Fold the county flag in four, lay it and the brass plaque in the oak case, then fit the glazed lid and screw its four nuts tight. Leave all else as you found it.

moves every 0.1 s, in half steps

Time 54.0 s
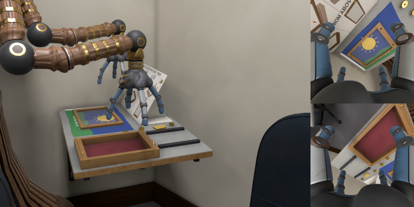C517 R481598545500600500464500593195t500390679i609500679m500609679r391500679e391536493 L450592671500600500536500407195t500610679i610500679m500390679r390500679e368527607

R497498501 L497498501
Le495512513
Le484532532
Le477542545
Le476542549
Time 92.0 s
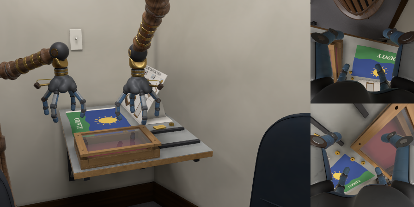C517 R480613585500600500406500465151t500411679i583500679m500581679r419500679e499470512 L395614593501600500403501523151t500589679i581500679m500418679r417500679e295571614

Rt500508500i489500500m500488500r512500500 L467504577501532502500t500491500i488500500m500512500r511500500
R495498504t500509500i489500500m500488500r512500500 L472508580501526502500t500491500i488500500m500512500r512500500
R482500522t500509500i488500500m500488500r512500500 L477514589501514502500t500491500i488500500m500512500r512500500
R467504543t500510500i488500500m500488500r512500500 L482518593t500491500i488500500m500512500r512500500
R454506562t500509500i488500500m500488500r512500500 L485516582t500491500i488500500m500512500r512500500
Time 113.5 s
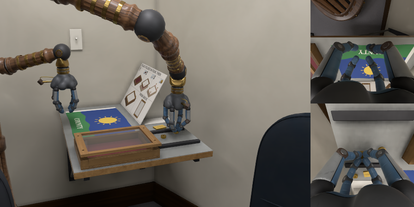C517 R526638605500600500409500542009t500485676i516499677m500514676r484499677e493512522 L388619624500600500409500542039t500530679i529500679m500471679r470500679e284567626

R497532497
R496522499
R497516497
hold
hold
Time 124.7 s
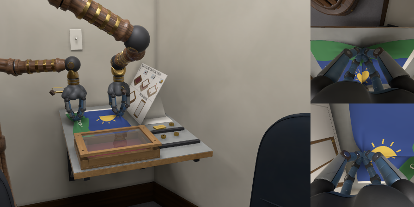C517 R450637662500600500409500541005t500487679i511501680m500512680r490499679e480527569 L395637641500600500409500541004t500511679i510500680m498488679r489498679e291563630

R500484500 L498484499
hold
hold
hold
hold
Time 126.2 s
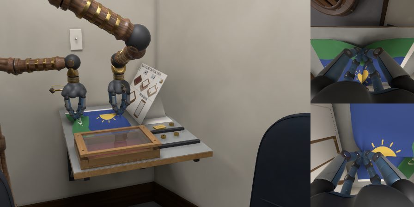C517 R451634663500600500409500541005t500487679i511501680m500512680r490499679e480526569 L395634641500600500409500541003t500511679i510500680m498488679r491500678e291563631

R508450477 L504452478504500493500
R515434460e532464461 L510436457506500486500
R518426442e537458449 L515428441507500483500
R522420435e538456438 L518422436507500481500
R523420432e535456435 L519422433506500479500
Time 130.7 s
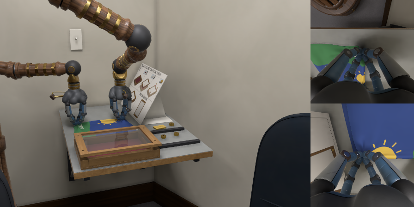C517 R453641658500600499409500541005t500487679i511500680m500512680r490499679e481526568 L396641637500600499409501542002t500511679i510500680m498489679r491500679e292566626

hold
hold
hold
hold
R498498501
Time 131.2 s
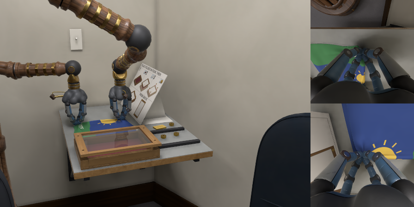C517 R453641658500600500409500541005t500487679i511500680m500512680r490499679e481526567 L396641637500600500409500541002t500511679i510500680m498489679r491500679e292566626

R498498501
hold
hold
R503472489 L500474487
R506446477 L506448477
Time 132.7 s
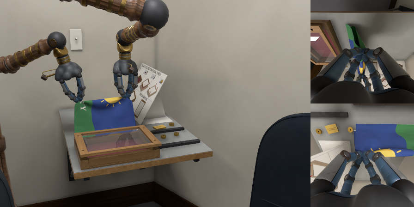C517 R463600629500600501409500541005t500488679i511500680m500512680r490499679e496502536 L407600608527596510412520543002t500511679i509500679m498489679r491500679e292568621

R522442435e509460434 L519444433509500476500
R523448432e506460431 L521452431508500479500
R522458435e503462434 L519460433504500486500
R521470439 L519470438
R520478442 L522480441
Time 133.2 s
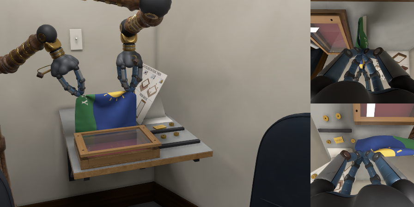C517 R469589613500600501409500541005t500488679i511500680m500512680r490499679e497492516 L413589592538591514415529544002t500511679i509500679m498489679r491501679e298569616

R519482440 L522484441
R521486439 L521486437e551484497
R521488437 L519488438
R518490442 L519488444
R515490452 L515490452
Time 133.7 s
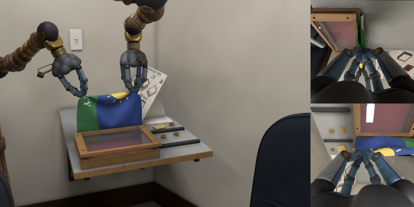C517 R476586596500600500409500541005t500488679i511500680m500512680r490499679e494487499 L420586575538591514415529543002t500511679i509500679m498489679r491501679e311566614

R508492472 L506496471
L500498492
hold
hold
hold
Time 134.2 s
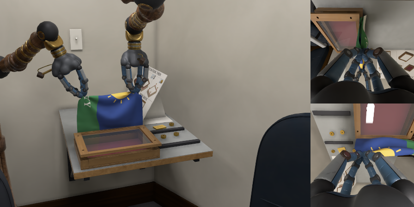C517 R477585594500600500409500541005t500488679i511500680m500512680r490499679e493485495 L420585573538591514415529543002t500511679i509500679m498489679r491501679e313566613

R497498497
hold
hold
hold
hold
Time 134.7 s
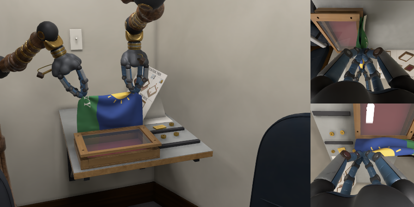C517 R477585594500600500409500541005t500488679i511500680m500512680r490499679e493485495 L420585573538591514415529544002t500511679i509500679m498489679r491501679e313566613

hold
R498498499
hold
hold
hold
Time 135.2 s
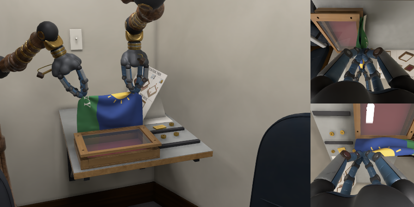C517 R477585594500600500409500541005t500488679i511500680m500512680r490499679e493485495 L420585573538591514415529544002t500511679i509500679m498489679r491501679e313566613

hold
hold
hold
hold
hold
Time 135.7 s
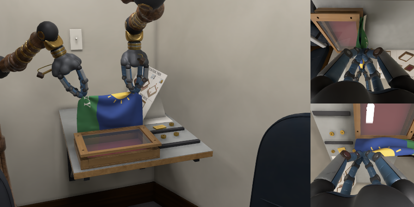C517 R477585594500600500409500541005t500488679i511500680m500512680r490499679e493485495 L420585573538591514415529544002t500511679i509500679m498489679r491501679e313566613

hold
hold
hold
hold
hold
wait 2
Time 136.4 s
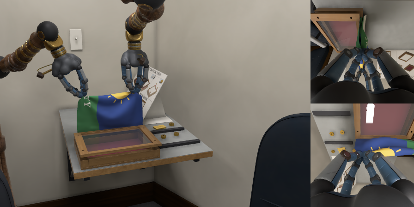C517 R477585594500600500409500541005t500488679i511500680m500512680r490499679e493485495 L420585573538591514415529544002t500511679i509500679m498489679r491501679e313566613

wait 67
Lm502532477
hold
hold
hold
hold
hold
hold
hold
R498496499 L498496499
R499484496 L499486496
R498474494 L498474494
R498470494 L498470494
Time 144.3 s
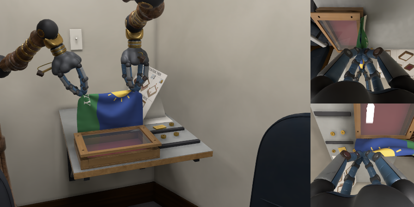C517 R477583593500600500409500541005t500488679i511500680m500512680r490499679e493484494 L420583572538591514415529544003t500511679i509500679m498489679r491501679e315565613

R498472494 L498474494
R499482496 L499484496
hold
hold
hold
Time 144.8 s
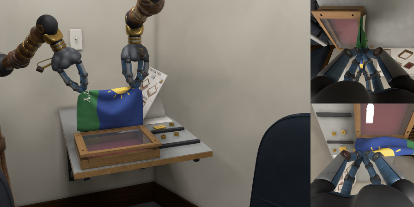C517 R477579593500600500409500541005t500488679i511500680m500512680r490499679e493481494 L421579572538591514415529544003t500511679i509500679m498489679r491501679e317563614

hold
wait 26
R491504517 L491506517
R483512534 L481512535
R480516544 L480516544
R481516541 L481518541
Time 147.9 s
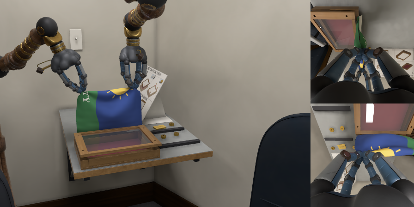C517 R475582599500600500409500541005t500488679i511500680m500512680r490499679e495485501 L418582578539591514415529544003t500511679i509500679m498489679r491501679e311566615

R484514536 L484516536
R485514532 L484514530
R485514527e507512538 L483516528e476502511
R485514527 L485516527502500501500e478502511
R486516529 L486516529e478506504
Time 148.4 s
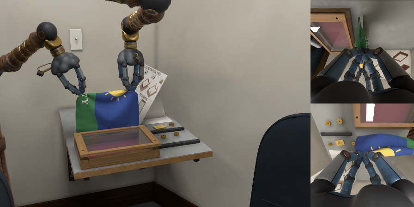C517 R471587609500600500409500541005t500488679i511500680m500512680r490499679e497489511 L415587588538591514415529544002t500511679i509500679m498489679r491500679e303568617

R487518527 L487518525e477508501
R493520511 L493520512e484506496
R498520494 L498522494e494504494
R503522482 L503524482
R503520482 L503522482
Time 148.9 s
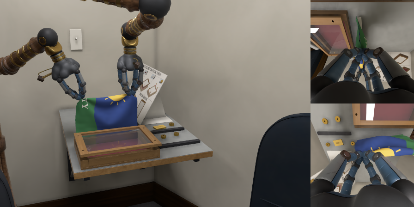C517 R470592610500600500409500541005t500488679i511500680m500512680r490499679e497493514 L414593589538591514415529544002t500511679i509500679m498489679r491500679e299570615

R501510489 L501512489
hold
hold
hold
R498498499
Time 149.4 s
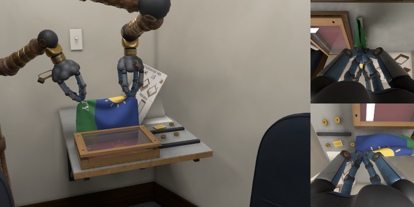C517 R471594609500600500409500541005t500488679i511500680m500512680r490499679e497494513 L415594588538591514415529544002t500511679i509500680m498489679r491500679e299570614

hold
hold
hold
hold
hold
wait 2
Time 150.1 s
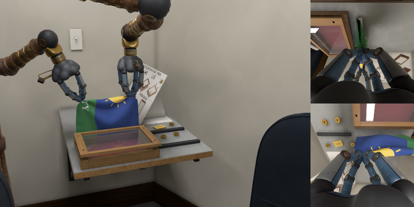C517 R471594609500600500409500541005t500488679i511500680m500512680r490499679e497494513 L415594588538591514415529544002t500511679i509500680m498489679r491500679e299570614

hold
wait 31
R502478485 L502480485
R506460473 L506460473
R509452468 L509450468
R509454468 L509454468
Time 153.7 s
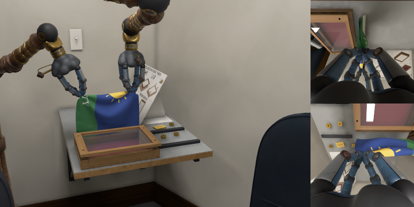C517 R473586604500600500409500541005t500488679i511500680m500512680r490499679e496489507 L416586583538591514415528544002t500511679i509500680m498489679r491500679e305568615

R508466472 L508466470
R508478477 L506480477
R506488477 L506490477
R506494477 L506494477499500498500
R502496485
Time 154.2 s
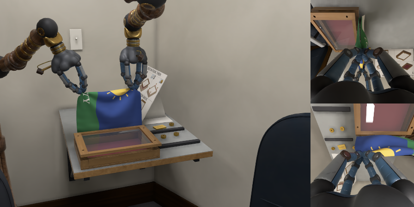C517 R475582598500600500409500541005t500488679i511500680m500512680r490499679e495485500 L419582577538591514415529544002t500511679i509500680m498489679r491500679e312566614

L498498494
hold
hold
hold
hold
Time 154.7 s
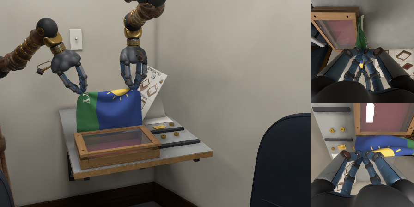C517 R475582598500600500409500541005t500488679i511500680m500512680r490499679e495484499 L419582577538591514415529544002t500511679i509500680m498489679r491500679e312566614

hold
hold
R498498499
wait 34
R494510508 L494510508
R491522517 L491524517
R488528522 L488528522
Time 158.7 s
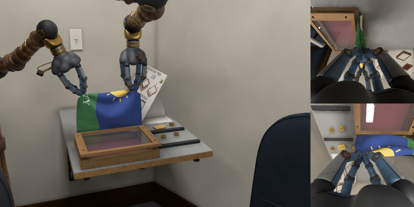C517 R474585600500600500409500541005t500488679i511500680m500512680r490499679e495487502 L418585579538591514415529544002t500511679i510500680m498489679r491500679e309567614

R486528523 L487528525
R488526522 L488526522e476506505
R490524522 L487526521
R489522520 L489524520
R487522521 L489524520
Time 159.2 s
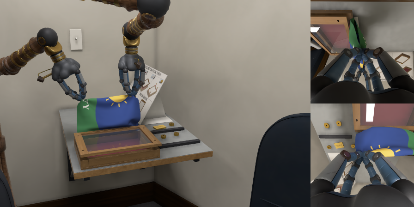C517 R472592606500600500409500541005t500488679i511500680m500512680r490499679e496493509 L416593585539591514415529544002t500511679i510500680m498489679r491500679e301570614

R488522522e503516530 L488522522501500502500
R488522522e503514530 L487522525499500502500
R487522527 L487522527497500505500
R486522529 L486522529497500509500
R484522530 L487522531497500509500
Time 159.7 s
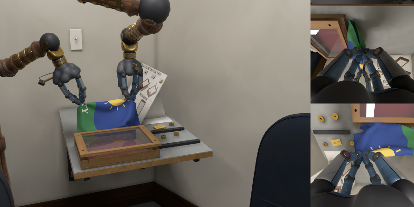C517 R469599614500600500409500541005t500488679i511500680m500512680r490499679e497498518 L413599592535593512414526543002t500511679i510500680m498489679r491500679e296571614

R486522529 L487524531497498509500
R486522529 L486522529497500509500
R485520527 L487520527499500509500
R490510516 L491512517
L495502504499500502500
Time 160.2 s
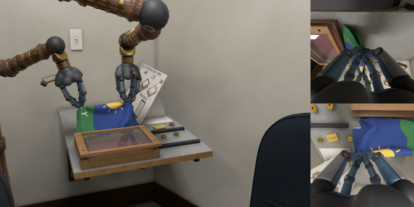C517 R466605621500600499409500541005t500488679i511500680m500512680r490499679e496503526 L410605600528596510412521542002t500511679i510500680m498489679r491500679e294571616

R498496499
hold
R498498499
hold
hold
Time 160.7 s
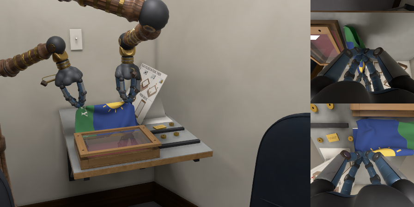C517 R466605621500600500409500541005t500488679i511500680m500512680r490499679e496503526 L410605600527596510412521542002t500511679i510500680m498489679r491500679e295570616

hold
hold
L498500499
hold
hold
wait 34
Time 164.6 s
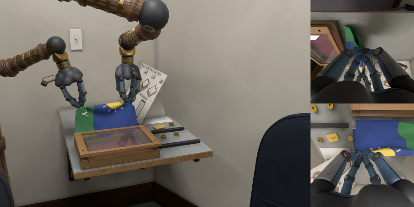C517 R466605621500600500409500541005t500488679i511500680m500512680r490499679e496503526 L410605600527596510412521542002t500511679i509500679m498489679r491500679e295570616

hold
hold
hold
hold
hold
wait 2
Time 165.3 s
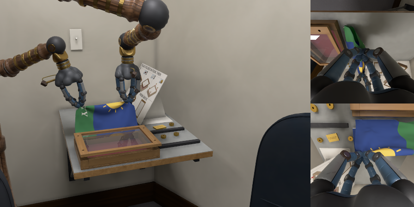C517 R466605621500600500409500541005t500488679i511500680m500512680r490499679e496503526 L410605600527596510412521542002t500511679i509500679m498489679r491500679e295570616

hold
hold
hold
hold
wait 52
R498488499 L498488499501500498500
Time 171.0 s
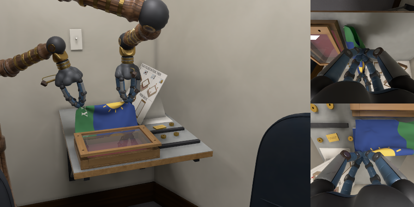C517 R466605621500600500409500541005t500488679i511500680m500512680r490499679e496503526 L410605600527596510412521542002t500511679i509500679m498489679r491500679e295570616

R498480499 L498480499503500495500
R498476499 L496476499503500495500
R498476499 L495476497503500495500
R498476499 L497478497503500495500
R498478499 L497480497501500496500
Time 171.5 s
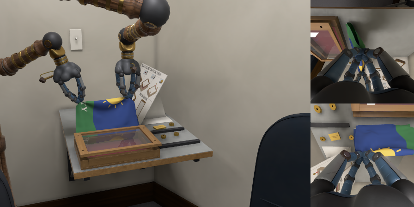C517 R466599621500600500409500541005t500488679i511500680m500512680r490499679e497500526 L410599600532594512413524543002t500511679i509500679m498489679r491500679e294571616

R498486499 L498486499
R498494499
hold
hold
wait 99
R491512517 L491512517499500502500
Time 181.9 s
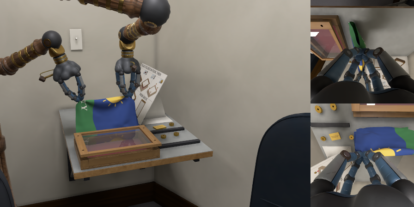C517 R466598621500600500409500541005t500488679i511500680m500512680r490499679e497499526 L410598600532594512413524543002t500511679i509500679m499489679r491500679e294570617

R483526534 L486528536498500507500e490492516
R480534544 L482536543497500509500
R482536543 L482536543495500512500
R481544541 L482544543494500514500
R481550541 L482550543493500519500
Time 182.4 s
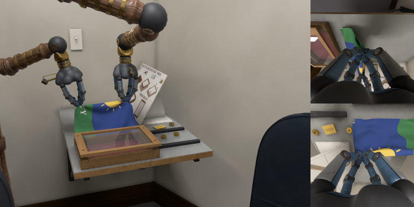C517 R463606631500600499409500541005t500488679i511500680m500512680r490499679e495507538 L407607610524597509411518542002t500511679i510500680m498489679r491500679e291569620

R481556541e484536551 L484556543493500519500
R481558541e482534551 L484558543493500519500
R479560540e478538551 L484558543493500519500
R481558541 L484556543493500519500
R483554539 L483556539494500514500
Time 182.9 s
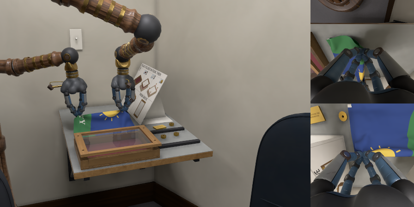C517 R458625644500600499409500541005t500488679i511500680m500512680r490499679e490517552 L402625623504600501409503542002t500511679i510500680m498489679r491500679e295566624

R483548539 L483550541498500507500
R483546539 L483546539499500502500
R482544537 L480544537
R484540536 L482542537
R485536532 L485536532502500499500
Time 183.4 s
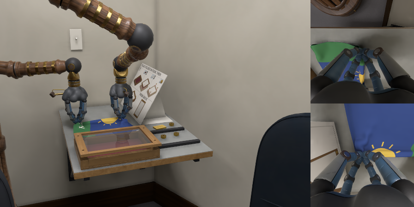C517 R454637654500600499409500541004t500488679i511500680m500512680r490499679e482525564 L398637633500600499409500541002t500511679i510500680m498489679r491500679e293566625

R491520517 L491520517
L495506504
Ri465500474r531501477
hold
hold
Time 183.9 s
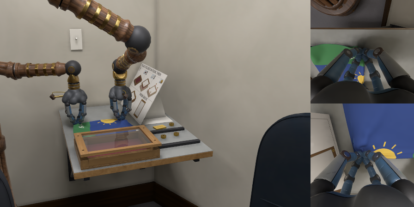C517 R453641657500600500409500541004t500488679i511500680m500512680r490499679e481527566 L396641636500600500409500541002t500511679i510500680m498489679r491500679e292566625

Ri466500475m500467476 Lt500478485m502531477r530500477
Rt500514490i477500483m500478484r520501485 Lt500487490i478500483m502521484r520500485
Rt500495498i499500493m500499494r498501496 Lt500504497i503500496m502500495r497500496
Rt500491498i514500498m500514499r484501500 Lt500513501i520500502m502484500r481500502
Rt500484500i517500499m500517500r481501501 Lt500517501i519500500m502483501r480500501
